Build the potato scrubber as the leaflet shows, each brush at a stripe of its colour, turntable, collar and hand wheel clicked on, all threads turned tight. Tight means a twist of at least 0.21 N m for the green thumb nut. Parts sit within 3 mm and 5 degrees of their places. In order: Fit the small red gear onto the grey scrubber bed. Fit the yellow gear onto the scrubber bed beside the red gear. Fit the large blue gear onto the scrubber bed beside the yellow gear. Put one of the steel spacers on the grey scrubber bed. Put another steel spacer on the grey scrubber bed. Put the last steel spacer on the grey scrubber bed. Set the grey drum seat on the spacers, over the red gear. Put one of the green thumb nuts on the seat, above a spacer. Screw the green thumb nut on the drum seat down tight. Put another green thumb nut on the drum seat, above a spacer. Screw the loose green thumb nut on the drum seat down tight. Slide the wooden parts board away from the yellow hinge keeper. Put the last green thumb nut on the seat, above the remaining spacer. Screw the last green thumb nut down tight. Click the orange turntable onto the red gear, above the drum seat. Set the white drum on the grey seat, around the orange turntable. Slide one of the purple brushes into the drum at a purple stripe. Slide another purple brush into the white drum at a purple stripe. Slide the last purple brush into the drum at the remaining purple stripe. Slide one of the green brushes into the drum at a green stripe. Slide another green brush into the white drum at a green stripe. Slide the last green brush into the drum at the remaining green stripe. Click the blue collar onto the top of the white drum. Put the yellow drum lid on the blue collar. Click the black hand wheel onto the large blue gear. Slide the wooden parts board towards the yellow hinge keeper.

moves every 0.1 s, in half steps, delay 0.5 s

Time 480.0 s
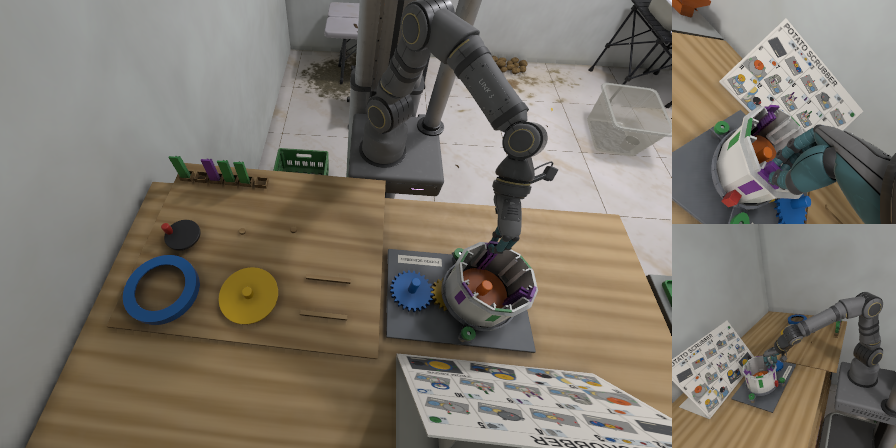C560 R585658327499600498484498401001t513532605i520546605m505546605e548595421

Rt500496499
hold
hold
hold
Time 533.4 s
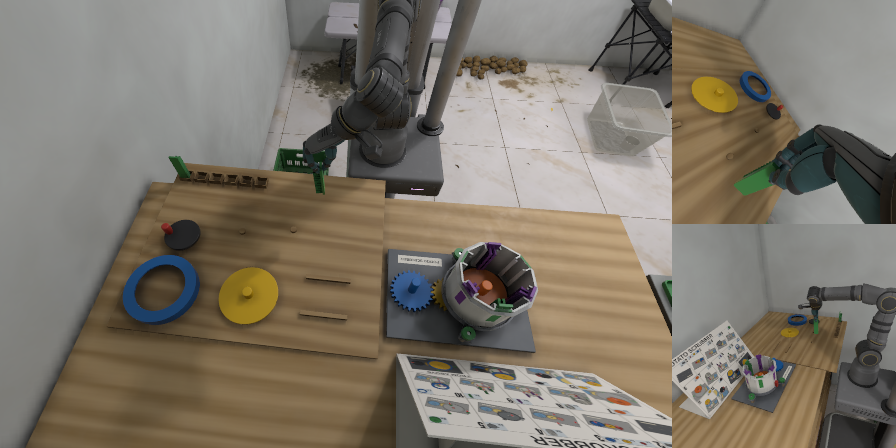C560 R493642367499600509400499498000t512533604i519546606m506546606e537594443

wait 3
R518494490500484500500
R536490480502468500500
R554484470502454500500
R560482466504448500500
R562480463502446500500
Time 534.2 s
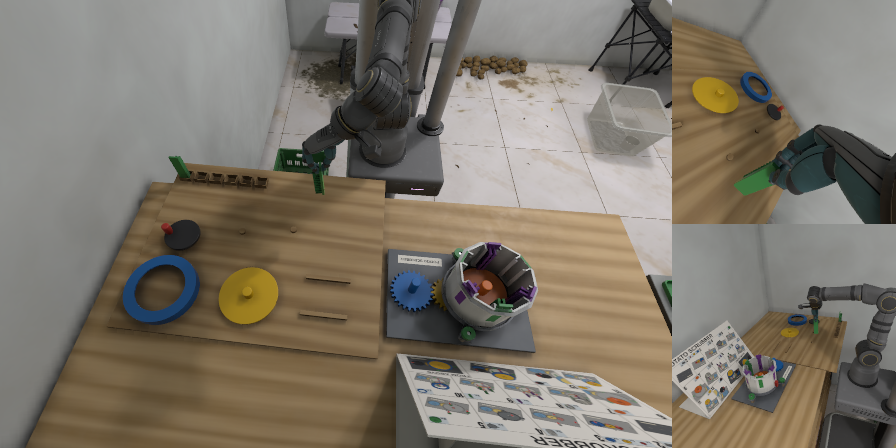C560 R493642367499600509400499497000t512533604i519546606m506546606e537594443

R562482463502446500500
R562482465502446500500
R562482465502446502500
R562482465502444502500
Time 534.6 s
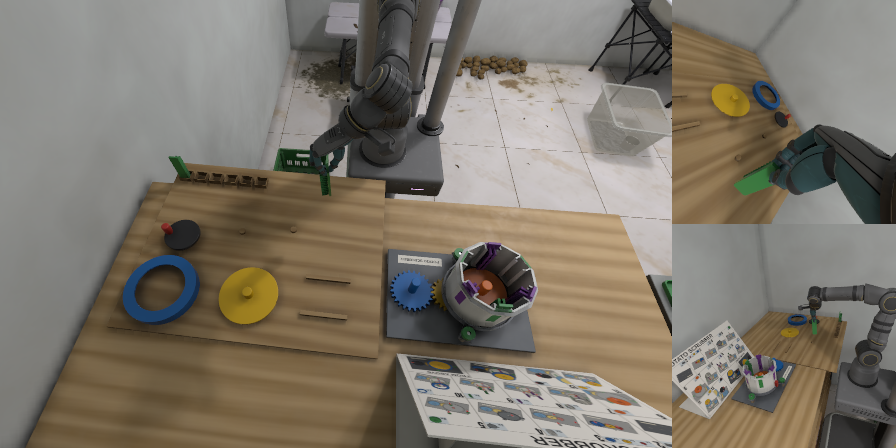C560 R499640363497600509402499478000t512533604i519546606m506546606e536594445

R562482463502444502500
R562484465502444502500
R560484466502446502500
R562484465502446502500
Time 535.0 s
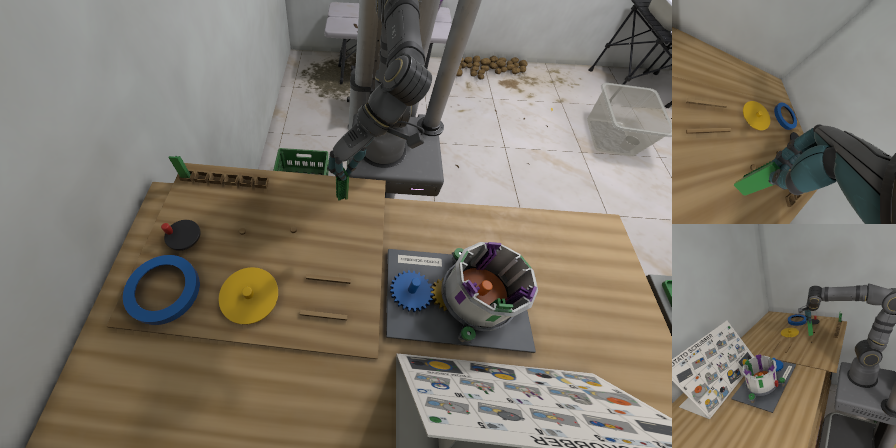C560 R507638359495599510411500455000t512533604i519546606m506546606e536595447

R562484465502446500500
R562484465502446502500
R562484463502446502500
R560484466502446502500
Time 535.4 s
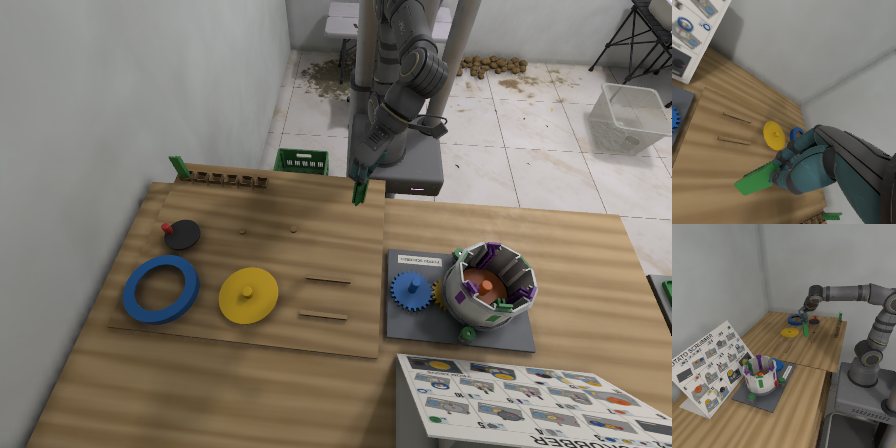C560 R518635353490599508431499428000t512533604i519546606m506546606e534595448

R560486464502446502500
R560488466502444502500
R562488465500446502500
R562486465500446502500
